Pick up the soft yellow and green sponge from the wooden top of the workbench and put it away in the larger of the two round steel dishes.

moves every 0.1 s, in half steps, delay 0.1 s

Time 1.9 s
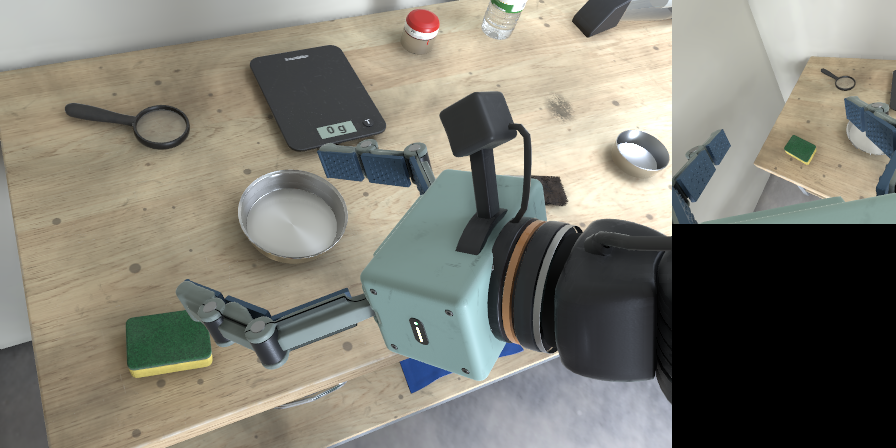C555 R499587308429551548557501582138e628518257

hold
R498516506499496498500
R496542513498488493500
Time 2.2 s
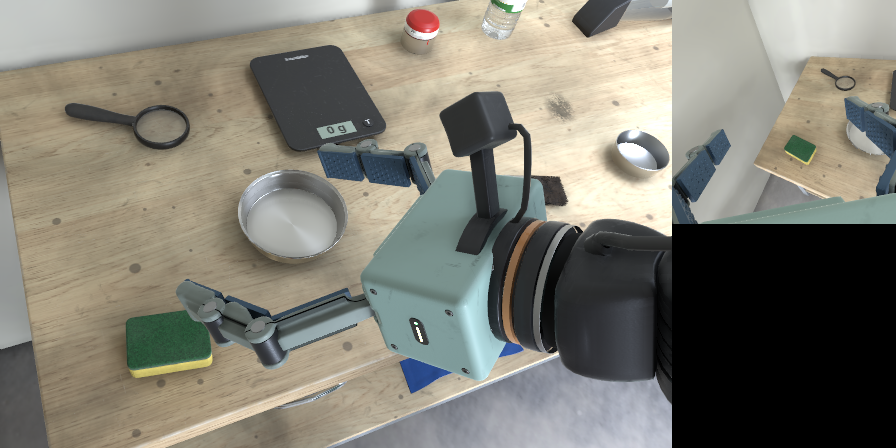C555 R498587308429551548557501582138e628518257

R491568522495480490500
R490584528493474488500
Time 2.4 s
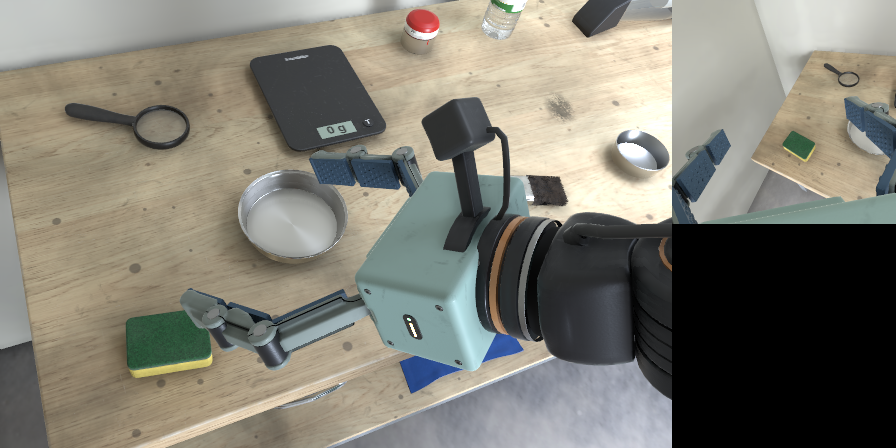C555 R498593310428554543552501585138e626518257

R492588529495472488500
R490580526498472491500
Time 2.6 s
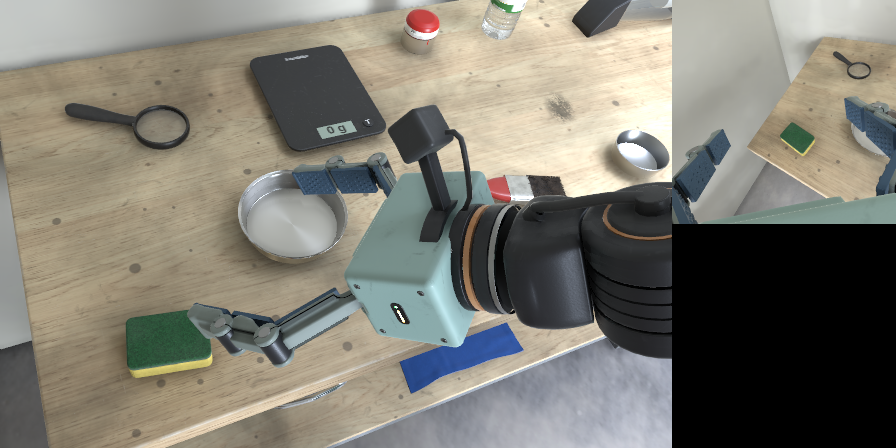C555 R497603313427559534543500590138e620518259

R489576524499472496490
R486582525499472498500e428514548
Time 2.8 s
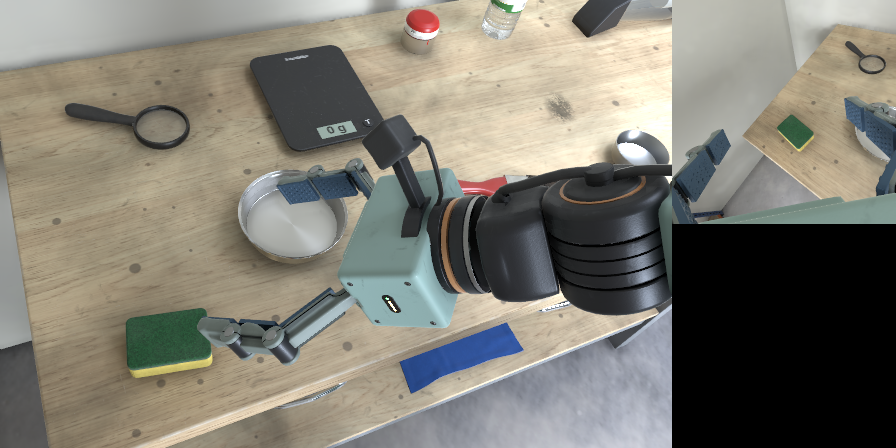C555 R495611316425561526533500595138e613518262

R486590525501470498480
R484594527500468500500
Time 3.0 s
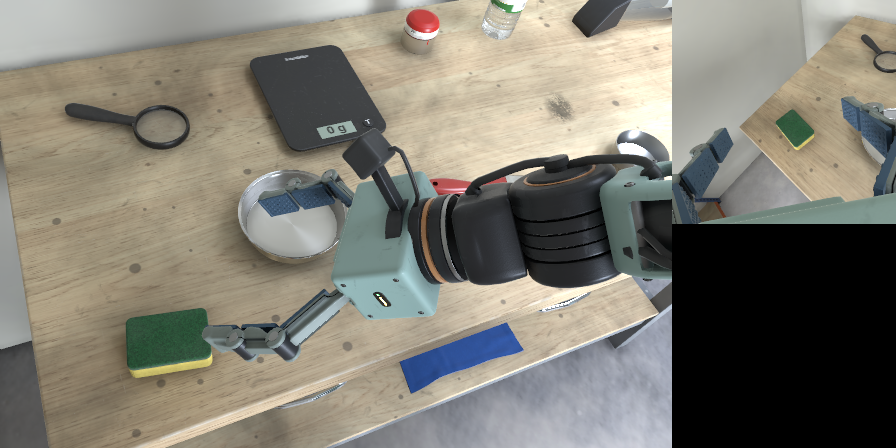C555 R494621319424562517522500598128e605520267

R479592521499468502486
R479592521499470502500
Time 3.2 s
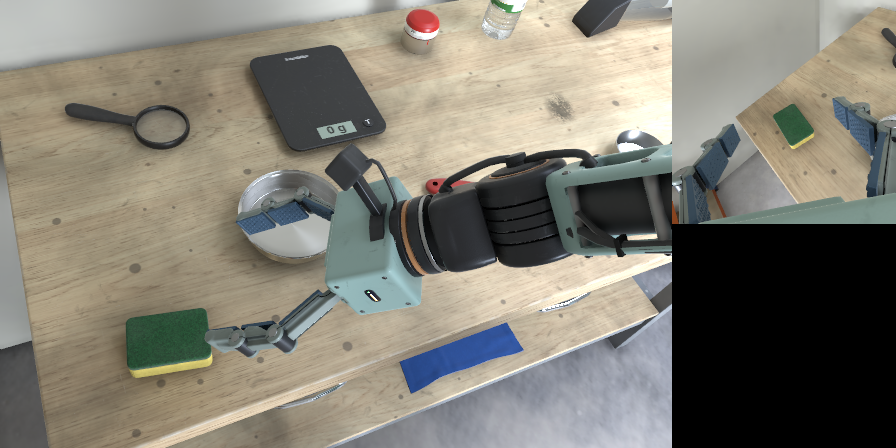C555 R492631321422562507509500600116e595523275

R477590516501470504485
R474582511500472506500
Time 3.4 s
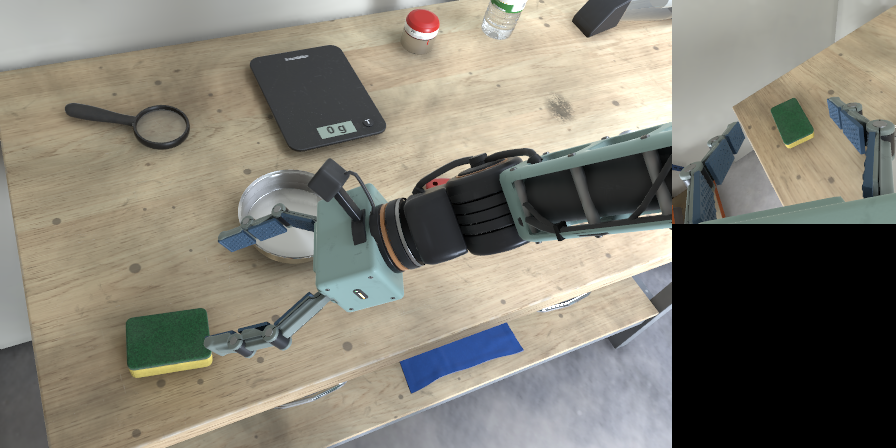C555 R489641323421561498497500600106e586529284

R473572507498476506500
R475558501499480504500
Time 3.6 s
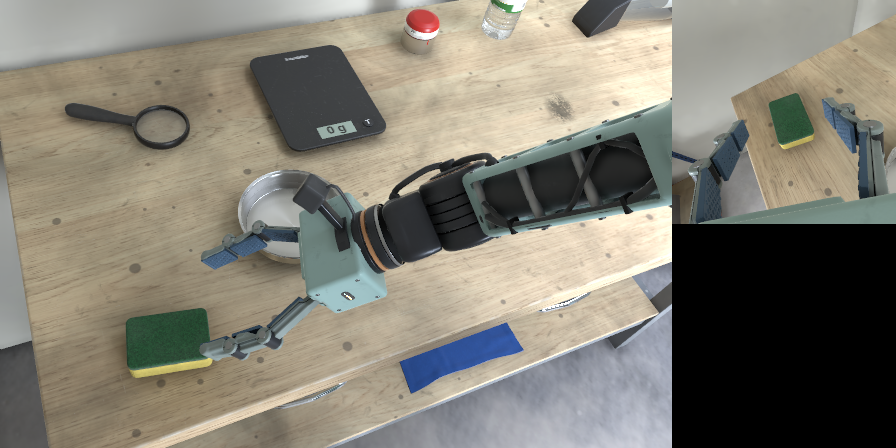C555 R486650324420559489487500599097e578536292

R480542498501486502500
R488522497
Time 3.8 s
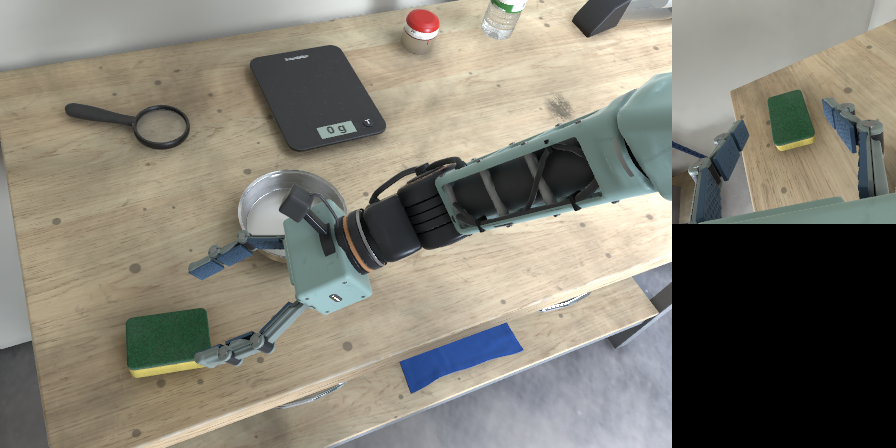C555 R484656324421558483479501598097e573542297

R496506499500498500500
hold
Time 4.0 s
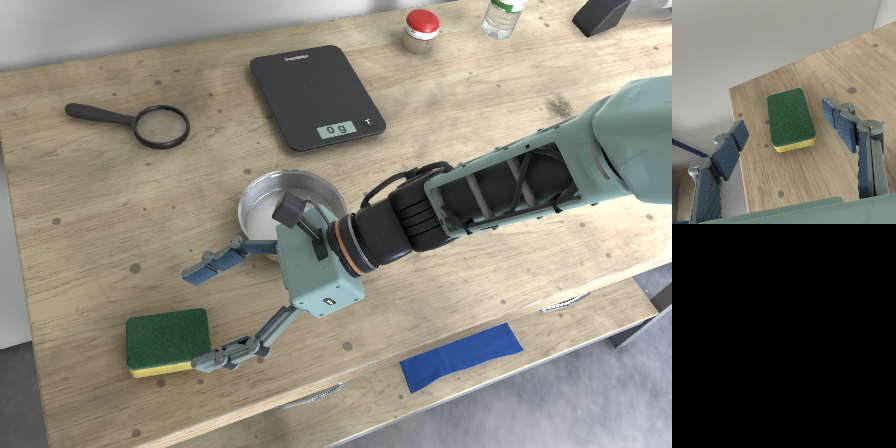C555 R483658324421558482478500598097e571545299

hold
R488520499
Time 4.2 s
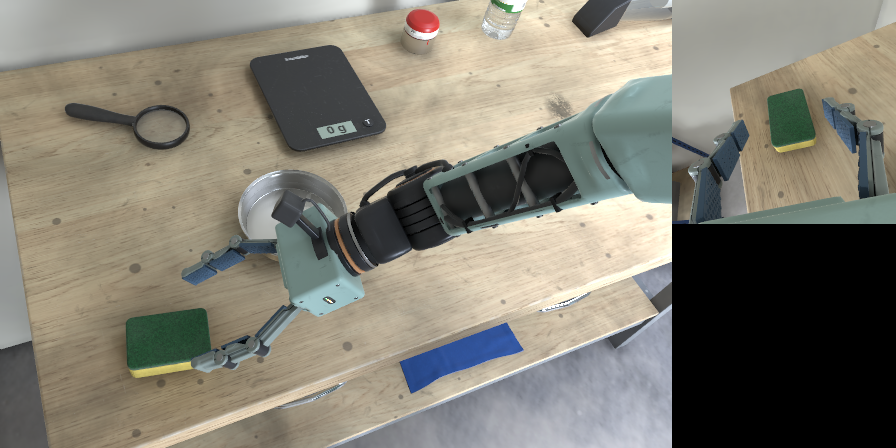C555 R482658324421558481477500597097e571545299

R476538495
R471544494
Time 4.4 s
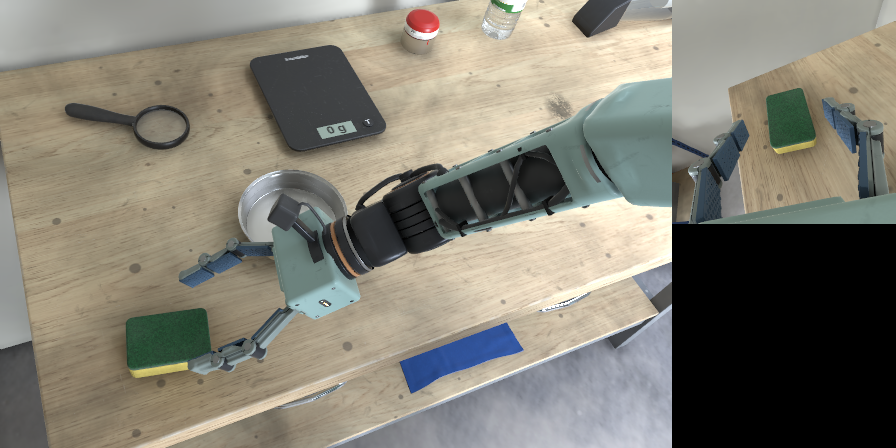C555 R481661324421558481477500597097e570546300

R474538497502502501486
R478530496
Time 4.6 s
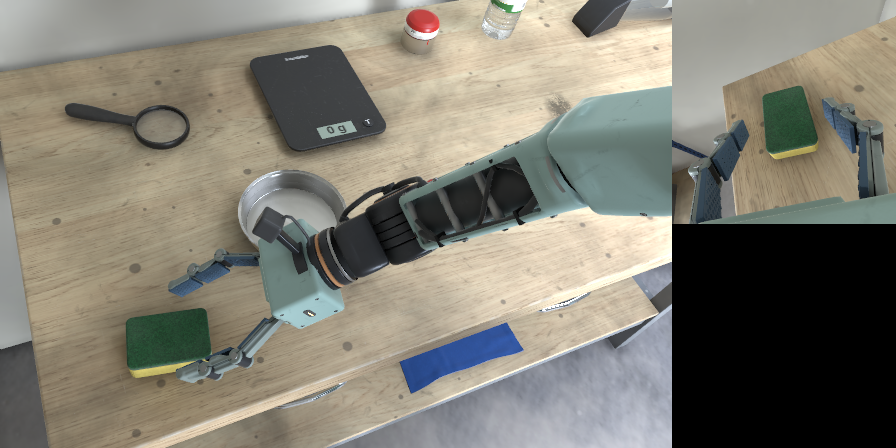C555 R478666323421558481477500597097e567550301

R483524495500500500460
R490514497500500500460
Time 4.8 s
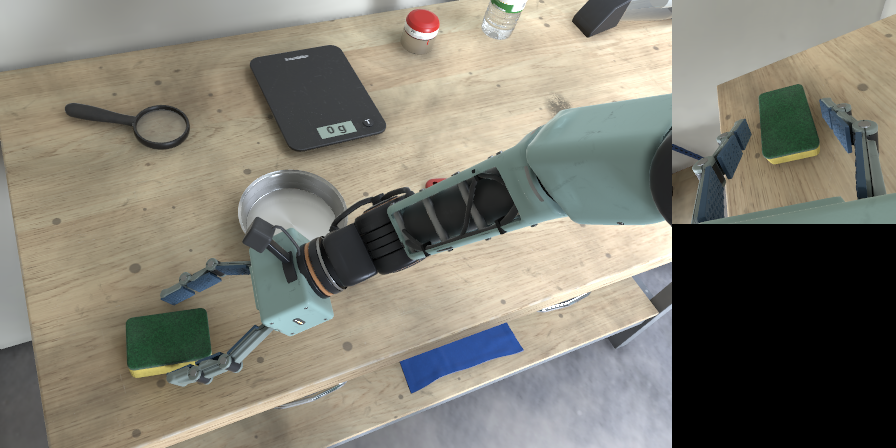C555 R475669323421558482478500597086e564553302

R496506499500500500469
hold
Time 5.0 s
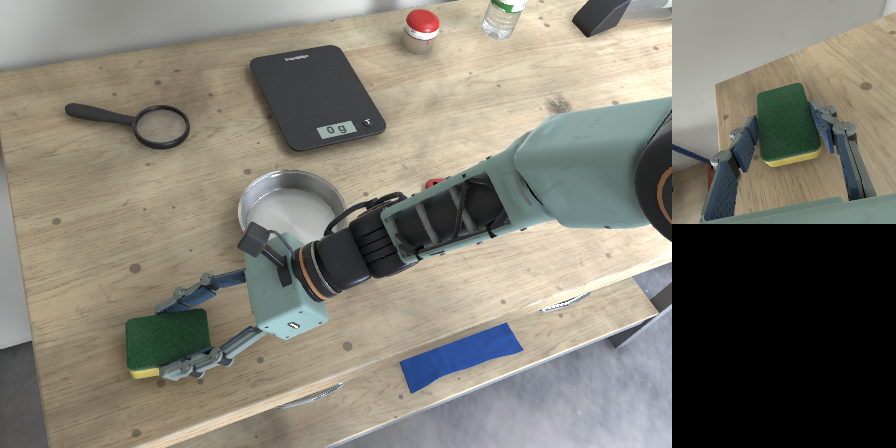C555 R474670323421558482478500597060e563554303

R500502500
hold
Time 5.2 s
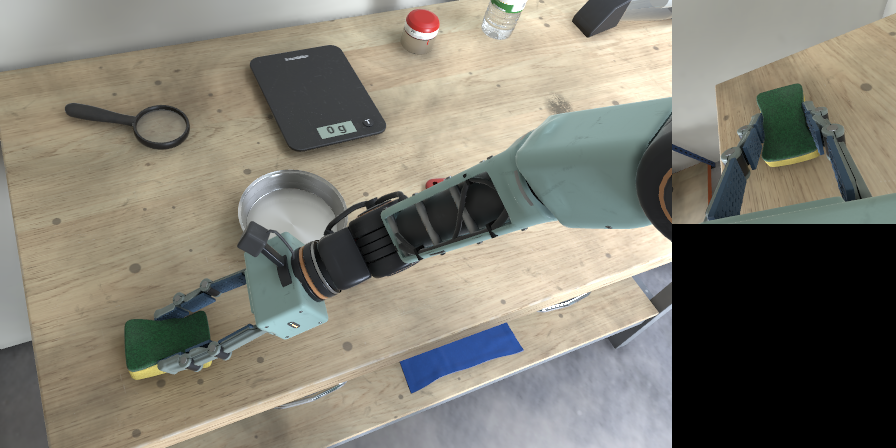C555 R474670323421558482478500597050e563555303

hold
R503476503500502500500
R507450510500504500500
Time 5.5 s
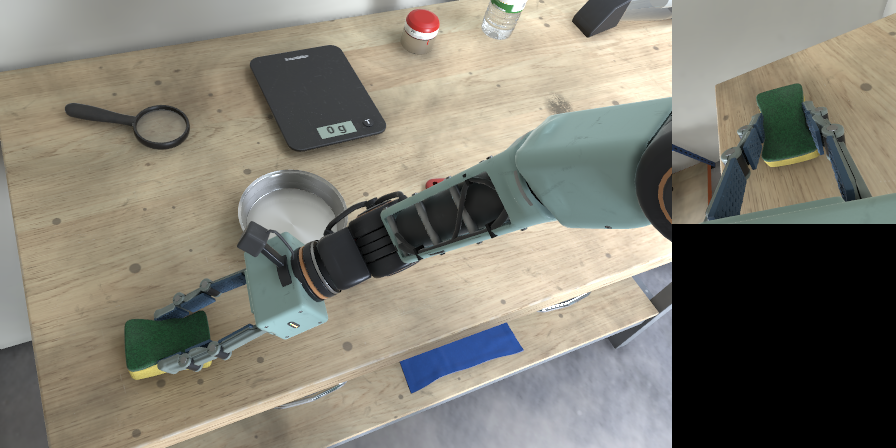C555 R475669323421558482478500597050e563555303

R521430529500512500500
R537428546500520500500
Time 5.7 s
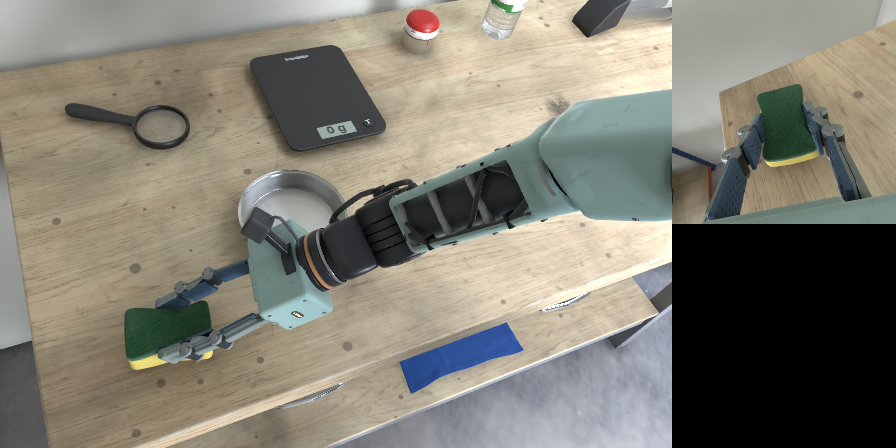C555 R476663324420558484480500598050e566551301

R548438564500524500500
R555456576498526499500
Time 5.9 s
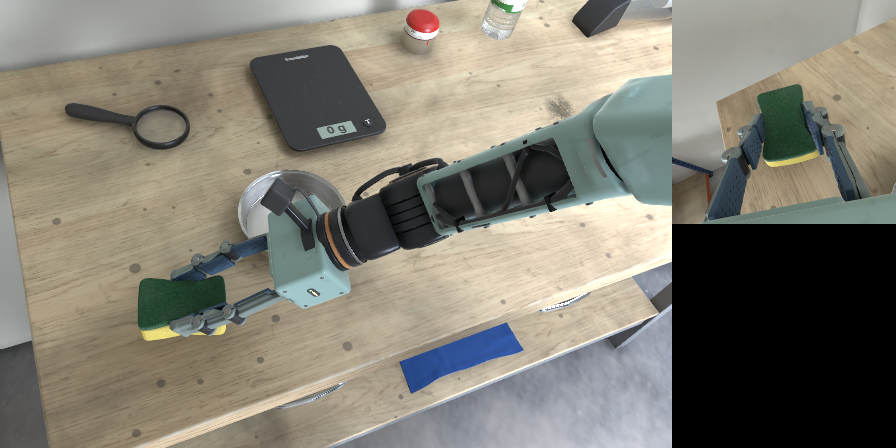C555 R480655330419558491489500599050e571545298

R559472582498528499500e528476496
R563486583500528500500e523484500
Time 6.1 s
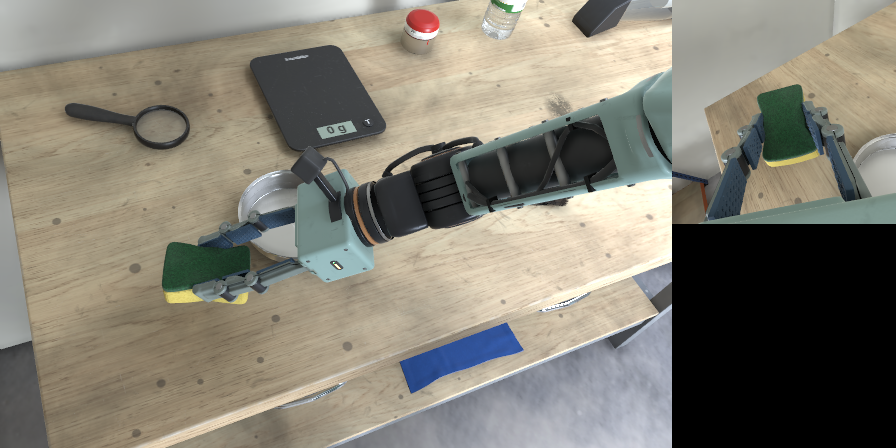C555 R487650339419558499499500600050e576540298

R563496585502526501500
R563506585500526500500
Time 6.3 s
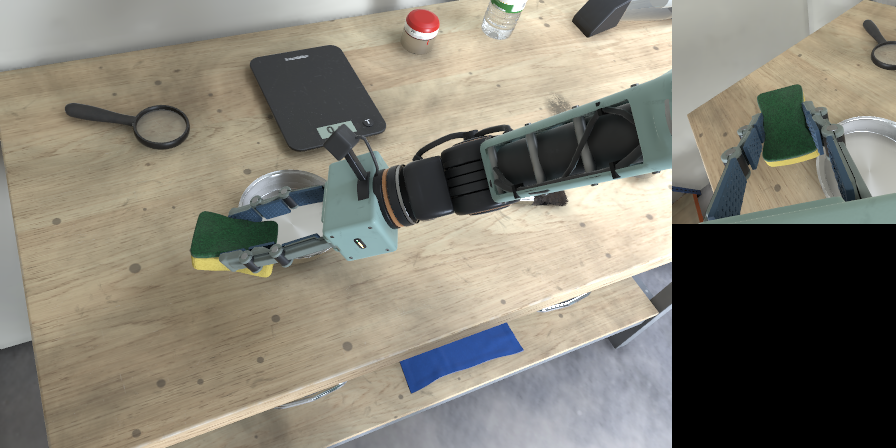C555 R494649348419558508510500600050e578538298

R557512577500526500500
R551518569501524498500
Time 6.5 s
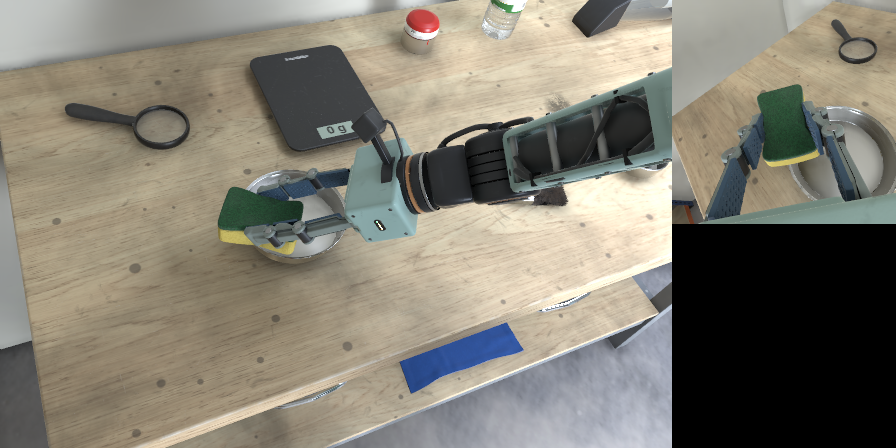C555 R501650358420558516520500598050e580539299

R542522556501518498500
R533522543500514500500
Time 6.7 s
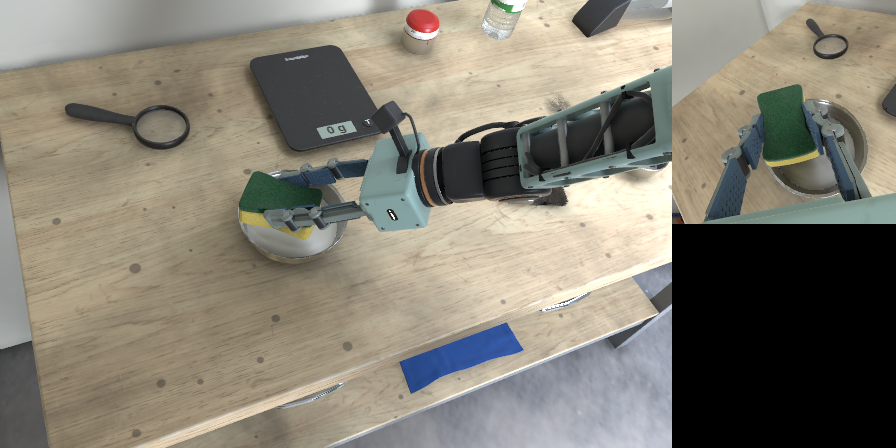C555 R506652365422558522528500596050e581539301

R517514522500508500500
R505506506
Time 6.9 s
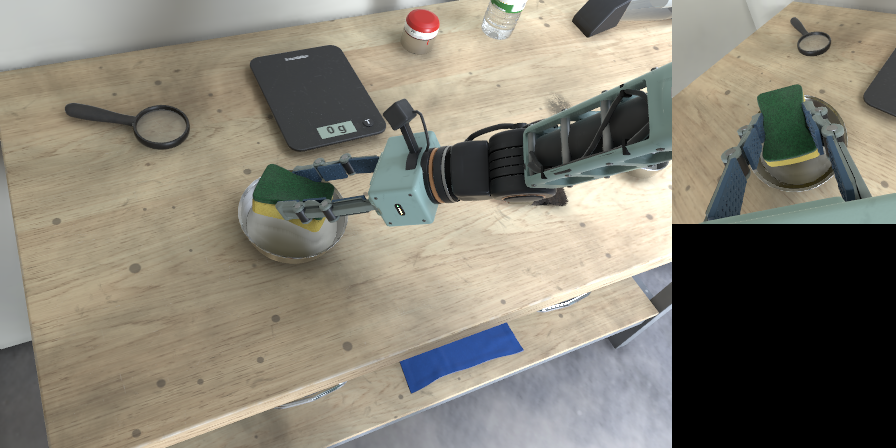C555 R509655369423558526532500595050e581541304

R500500500
hold
R500502500
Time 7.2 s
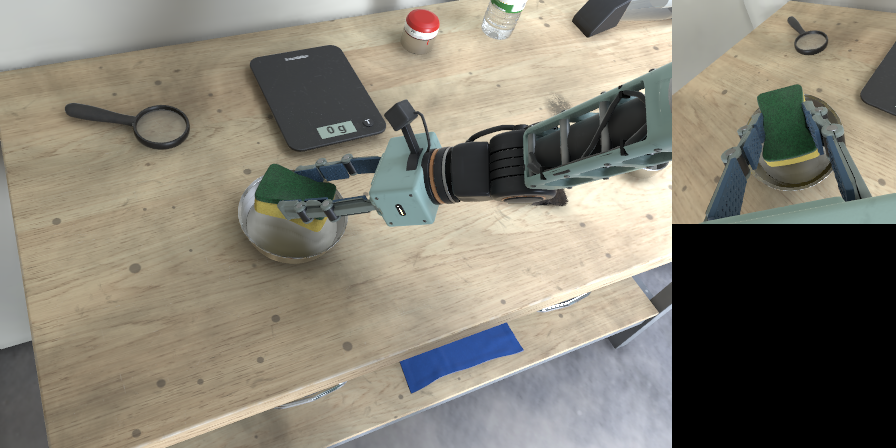C555 R509655369423559526532500595050e580541304

R498522499
R496540499
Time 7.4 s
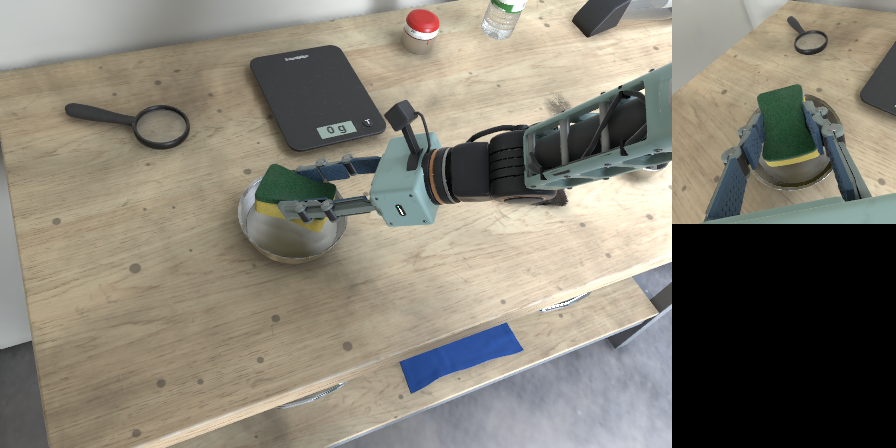C555 R509655369423559526532500595050e580541304

R494544498
R499538498
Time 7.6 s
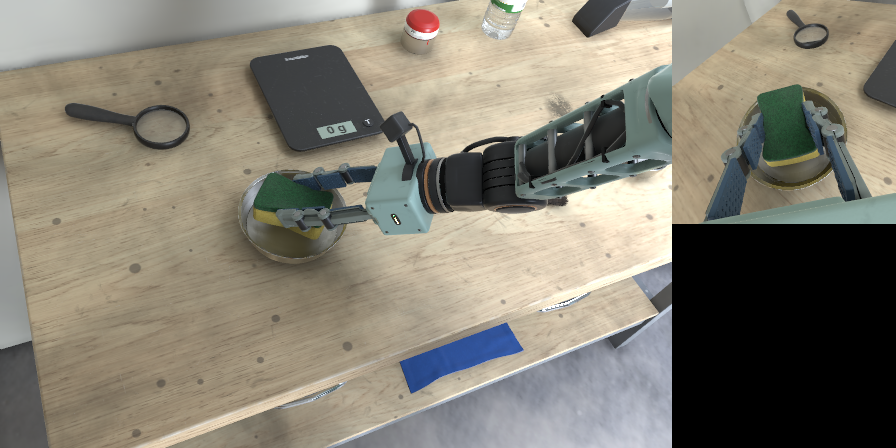C555 R509661369423559526532500595050e578544306

R501528498
R500520500
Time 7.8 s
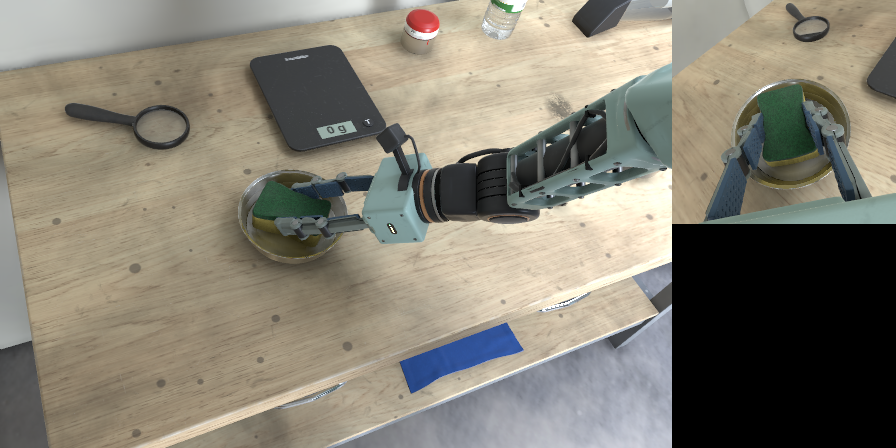C555 R509664368423559526532500595050e576547308

hold
R500504500
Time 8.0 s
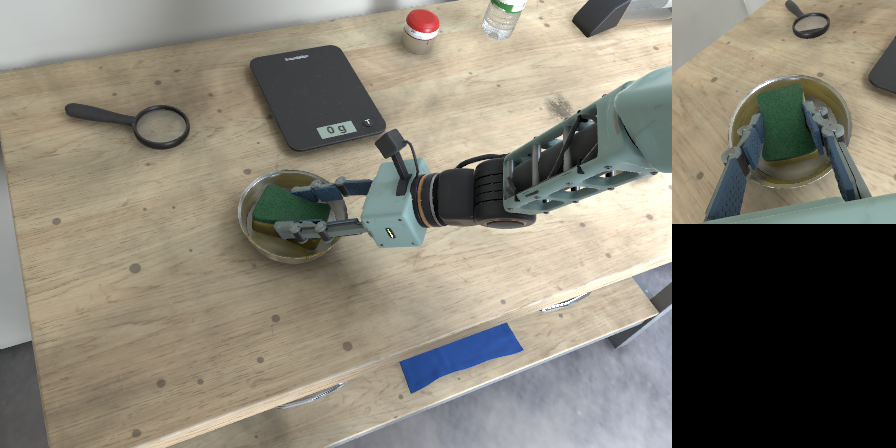C555 R509666368423558526532500595050e575548309

hold
hold
R500502500500500500526
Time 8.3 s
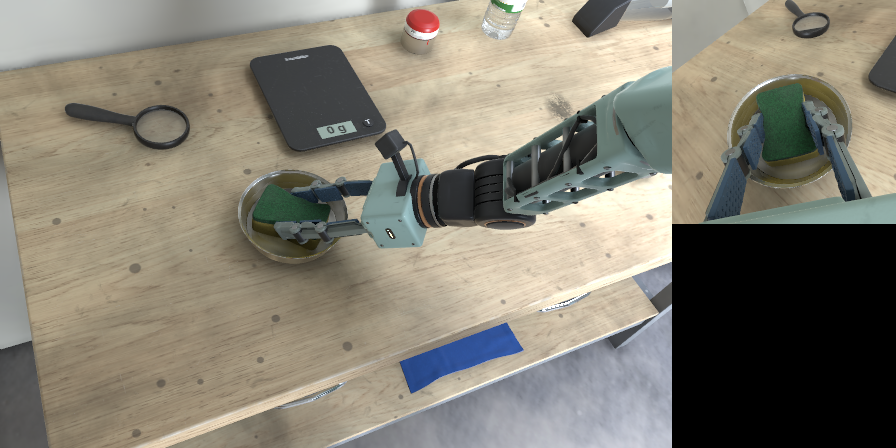C555 R509666368423558526532500595050e575549309

hold
hold
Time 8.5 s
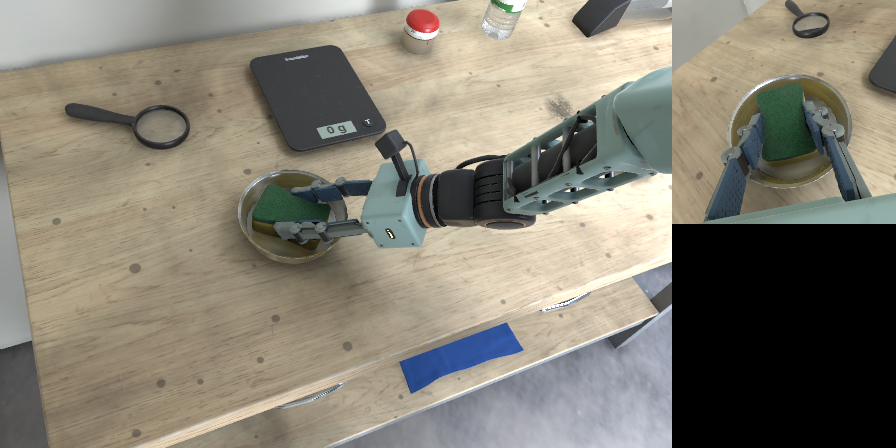C555 R509666368423558526532500595054e575549309

hold
hold
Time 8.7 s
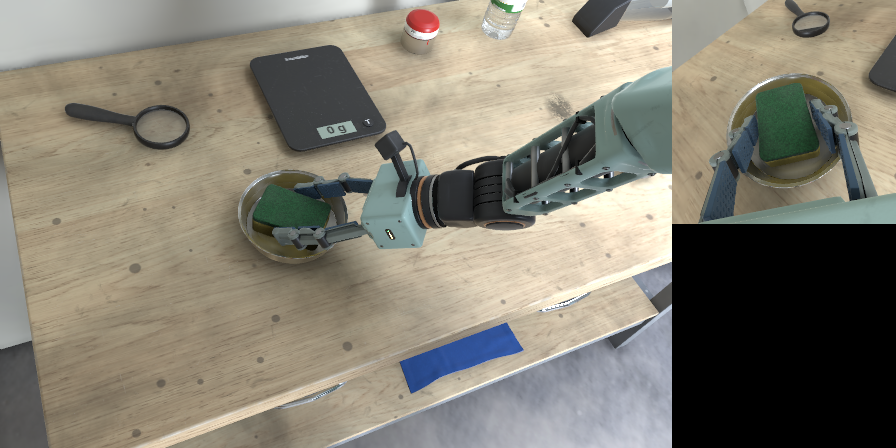C555 R509667368423558526532500595075e575549309

hold
R502496501
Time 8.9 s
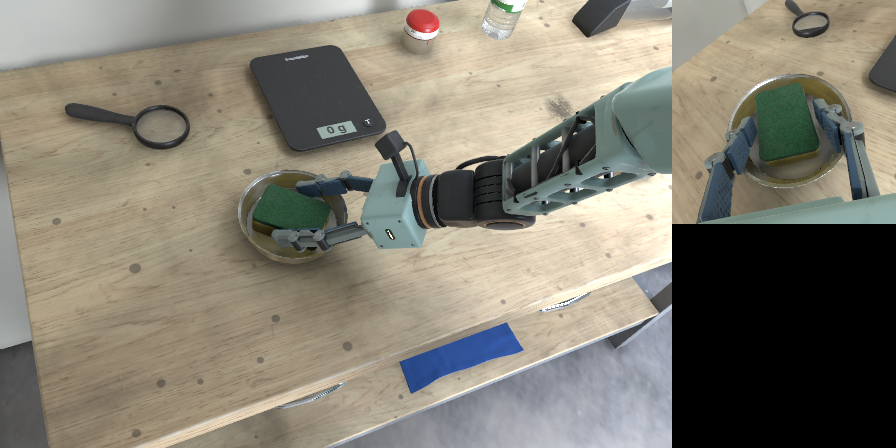C555 R509666368423558526532500595076e575549309

R509474496
R521450494500500500540
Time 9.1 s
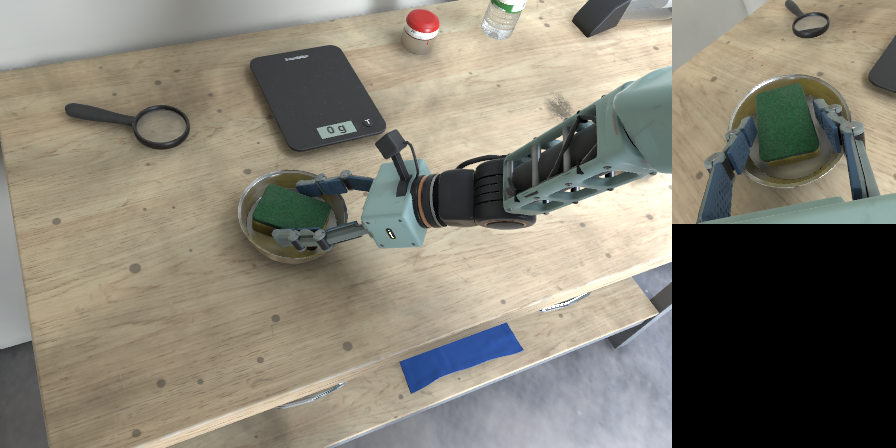C555 R509666368423559526532500595076e575549309

R535430487500500500540
R546422484500500500540
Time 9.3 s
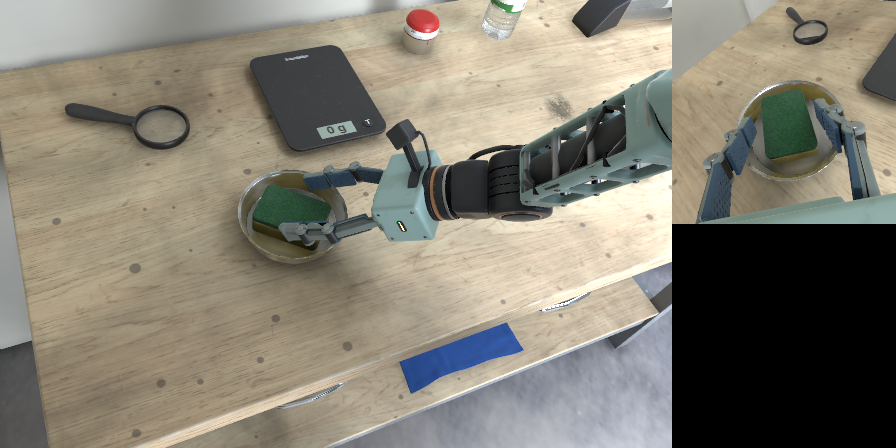C555 R512659367423558526532500595082e578544306

R553428482500500500540
R556438481500500500538
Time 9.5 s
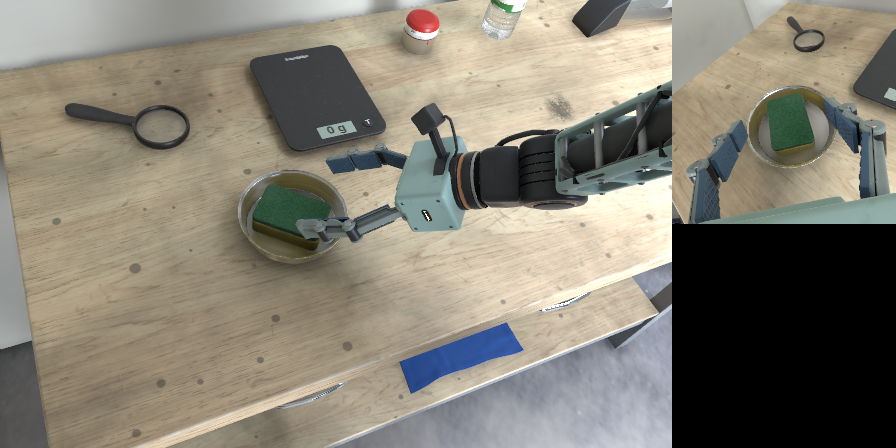C555 R517650365423558527533500595107e584538302

R549452483
R539464486
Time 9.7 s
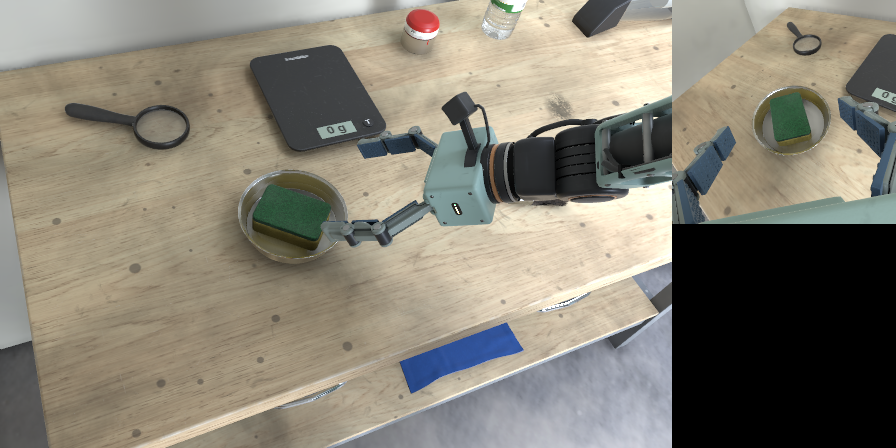C555 R523644363423558527533499594135e590532297

R523482492
hold
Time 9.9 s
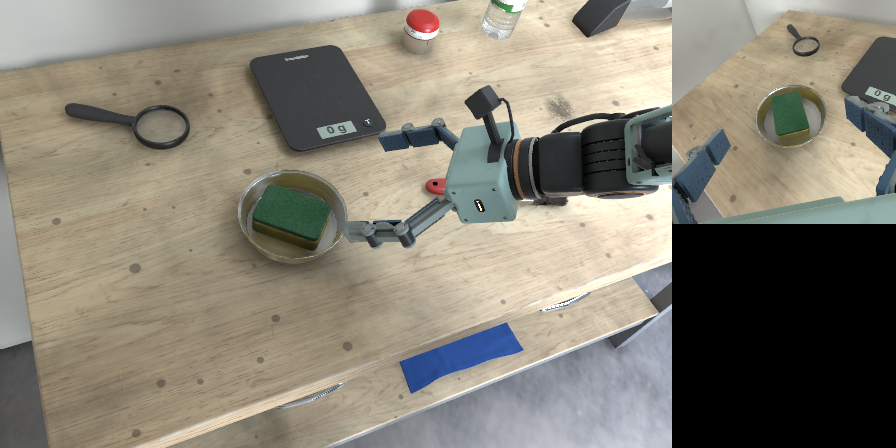C555 R527640362423558527533499594138e594529294

R500500500
hold
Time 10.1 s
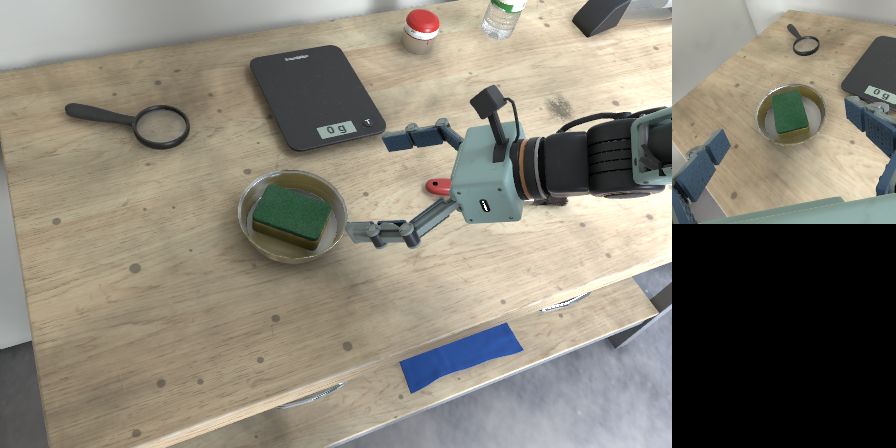C555 R528640362423558527533500595138e595529293

hold
hold
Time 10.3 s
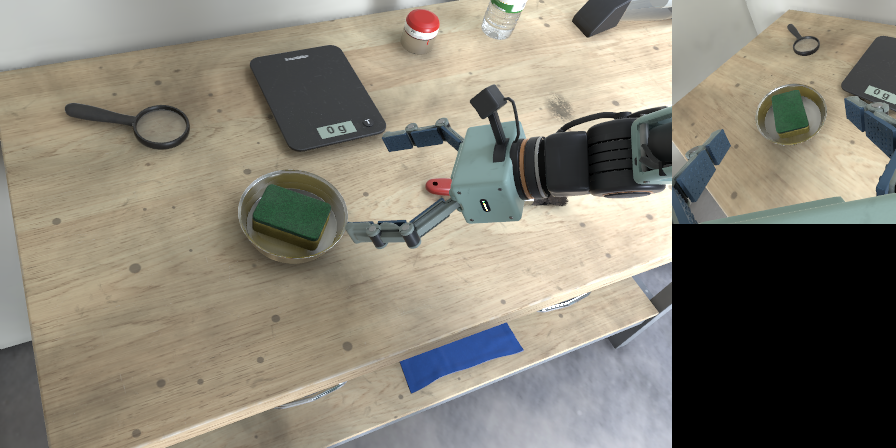C555 R528640362423558527533500595138e595528293

hold
hold
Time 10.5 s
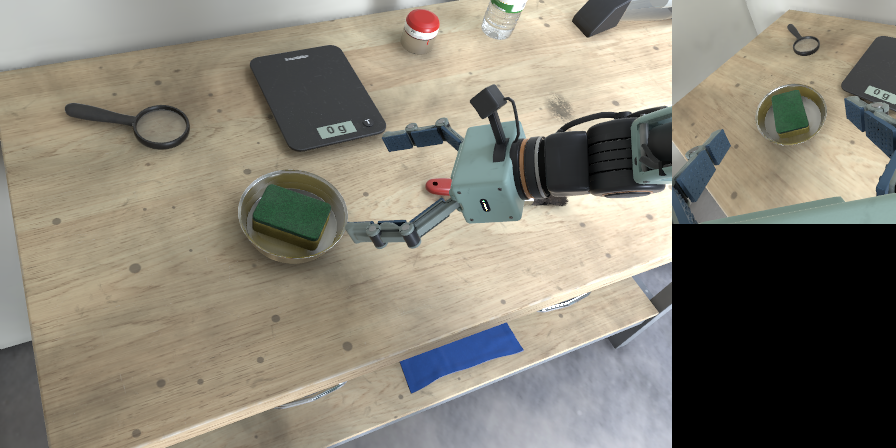C555 R528640362423558527533500595138e595528293

hold
hold
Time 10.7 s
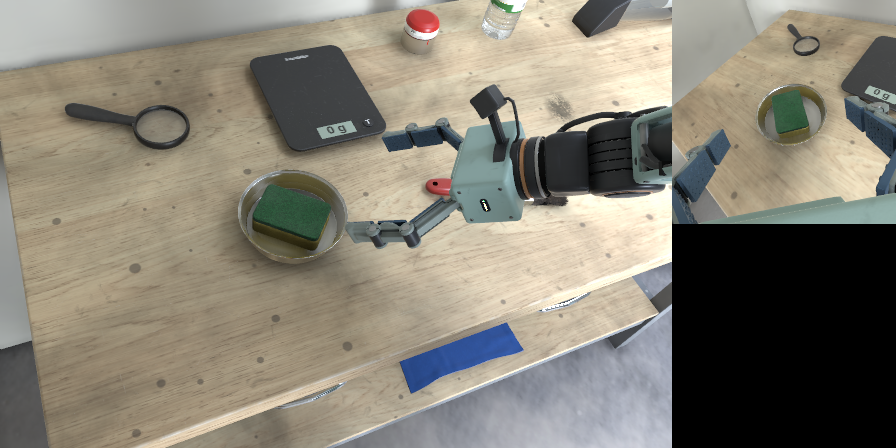C555 R528640362423558527533500595138e595528293

hold
hold
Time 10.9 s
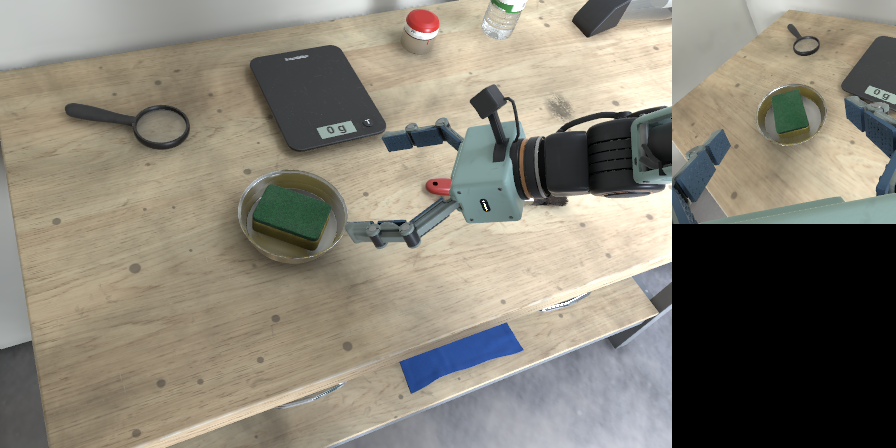C555 R528640362423558527533500595138e595528293

done
